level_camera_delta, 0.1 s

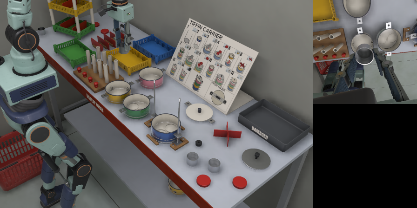R -144 732 1311, 0 100 2, 72 1 -69, 42. Base. Camera 1011, 0 63 78, 100 0 0

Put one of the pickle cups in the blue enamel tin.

R534495458499503499491 B500500500
